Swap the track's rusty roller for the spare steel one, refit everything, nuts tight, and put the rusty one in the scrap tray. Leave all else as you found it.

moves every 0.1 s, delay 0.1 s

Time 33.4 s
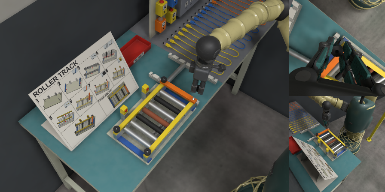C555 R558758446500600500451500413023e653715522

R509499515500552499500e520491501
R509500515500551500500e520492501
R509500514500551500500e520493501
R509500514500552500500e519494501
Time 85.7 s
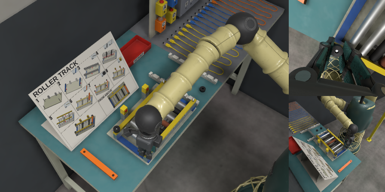C555 R505768377500600500524500597022e587697465

R500500501500447500500e491525512
R500500501500447500500
R500500501500447500500e493521507
R500500501500448500500e492522507
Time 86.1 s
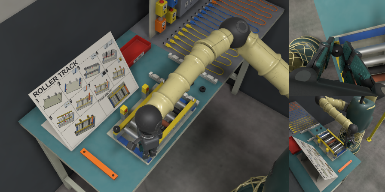C555 R505768377500600500446500584022e584707469

R500500501500448500500e493520506
R500501501500448500500e494519505
R500501501501447500500e494519504
R500501501501447500500
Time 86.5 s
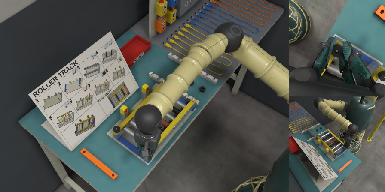C555 R505768377500600500402500521022e581715471

R500501501500448500500e495516503
R500501501500448500500e495518504
R500501502500447500500e495517503
R500501501500447501500e496516503
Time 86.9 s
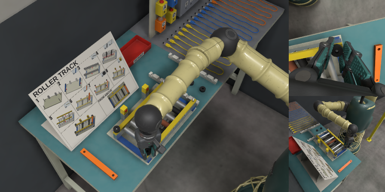C555 R505768377500600500417500445022e579722472

R500501501500448501500e496515502
R499501501500448501500e496514502
R499501501500447500500e497513502
R499501501500447500500e497515502
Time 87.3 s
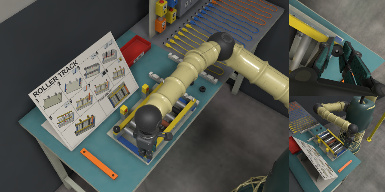C555 R505768377500600500481500402022e577728473

R500501501500448501500
R500501501500449501515e497512501
R500501501500465500511
R500501501500486500500
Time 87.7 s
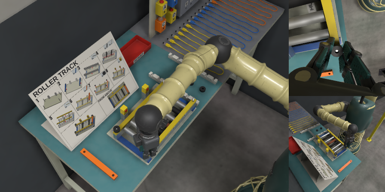C555 R505768378500600500554500416034e576733473

hold
R500500499500501500500
R500500499500518500500e501497500
R500500499500539500500e502493500
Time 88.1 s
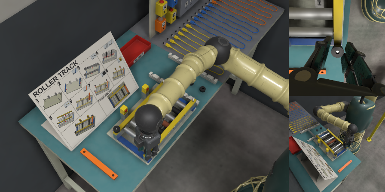C555 R505768378500600500555500417034e576733473

R500499499500550500500
R500500500500553500500e504487500
R500499500500553500500e504489500
R500500500500552500500e504488500
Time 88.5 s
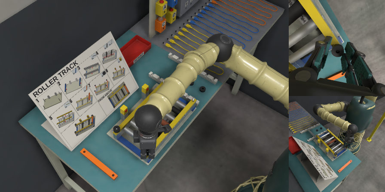C555 R505768378500600500484500401034e577728473

R500499500500552500500e504486499
R501499500500553500500e505485499
R500500500500553500500e505485499
R500499500500552500500e505484498
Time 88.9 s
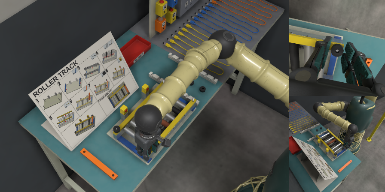C555 R505768378500600500418500443034e579721472

R500499499499552500500e505484498
R500500500500553500500e506484498
R500500500500553500500e506483497
R500499499500552500500e506482496
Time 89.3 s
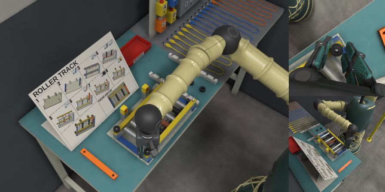C555 R505769378500600500402500518034e581714471

R500499499500552500500e506481495
R500499500500553500500e507481495
R500500500500553500500
R500499500500552500500e507480493
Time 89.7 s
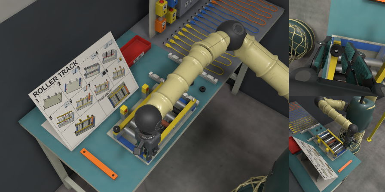C555 R505768378500600500445500583034e584705468

R501499499500552500500e507482493
R500500499499553500500e508480492
R500499500500554500500e509477490
R500498500500555500500e509476488
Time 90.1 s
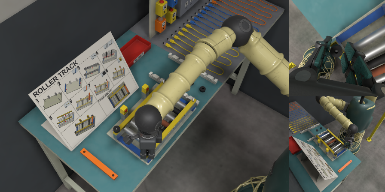C555 R505768378500600500521500598034e587696464

R500499499500555500500e509476487
R500500500500555500500e510476485
R500500500500555500500e510475483
R500499499500555500500e511475482
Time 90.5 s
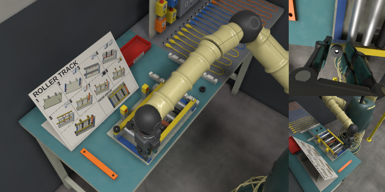C555 R505769378500600500587500550034e591685457

R500498499499555500500e511474480
R501499499499555500500e512475478
R501499500500553500500e511476477
R500500500500534500500
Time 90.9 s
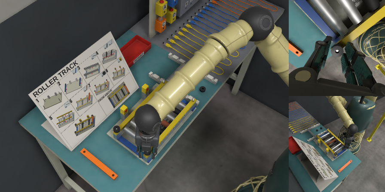C555 R505768378500600500595499469034e596675448

R500500500500513500500
hold
hold
R500500499500499500480
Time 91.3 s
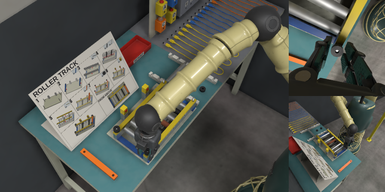C555 R505768378500600500586500450034e597673446

hold
R500500500
hold
R500499500500498500500
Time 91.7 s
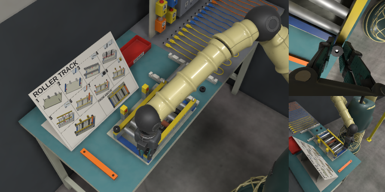C555 R505768378500600500587500450023e597673446

R500499500500479500500e496510511
R500499500500457501500e491520521
R500500500500447501500e489525525
R500500500500445501500e489526524
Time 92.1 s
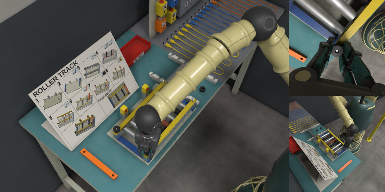C555 R505768378500600500600500491023e594680453

R500500500500445501500e490526521
R500500500500445500500e490526519
R499500501500445500500e490526518
R499500501500445500500e491525516
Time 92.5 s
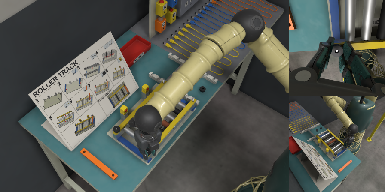C555 R505768377500600500574500568023e589691462

R499500501500445500500e491525514
R499500501500445500500e492524513
R499500501500446500500e492523511
R499500501500447501500e493522510
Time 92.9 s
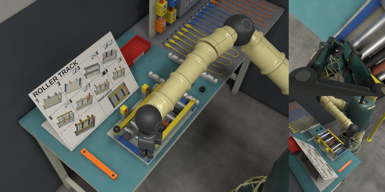C555 R505768377500600500500500600023e585702467

R499500501500447501500e493521508
R499500501500447500500e493520507
R499500501500448500500e493520506
R500500501500448500500e494519506
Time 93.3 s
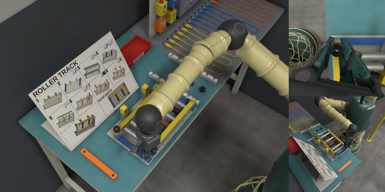C555 R505768377500600500428500569023e582710470

R500500501500447500500e494519505
R500500501500447500500e495517504
R500501501500448500500e495517504
R500501501500448501500e495517503
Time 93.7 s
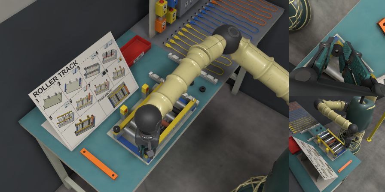C555 R505768377500600500400500497023e580718472

R500501501500447500500e495517503
R500501501500447500500e495516502
R500501501500448501500e496514502
R500501501500448501500e496515502
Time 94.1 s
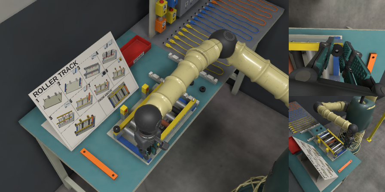C555 R505768377500600500432500426023e578725473

R500501501500447500500e496515502
R500501501500447500500e497514502
R500501501500448501500e497513501
R500501501500449500500e497513501
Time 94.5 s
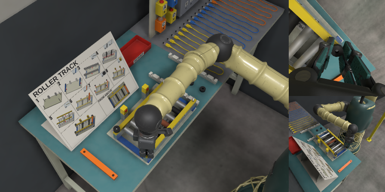C555 R505768377500600500505500400023e576731473

R500501501500452500515e497510500
R500501501500468500511
hold
R500500500500498500500
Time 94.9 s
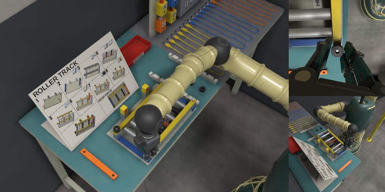C555 R505768378500600500558500419034e576733473

R500500499500502500500
R500500499500520500500e501499501
R501500499500541500500e502493500
R501499500500551500500e503489500
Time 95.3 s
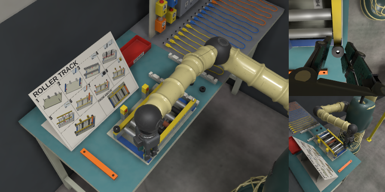C555 R505768378500600500540500409034e576732473

R500499500500552500500
R500500500500552500500e504487500
R500499499500553500500e504489500
R500499500500553500500e504487499
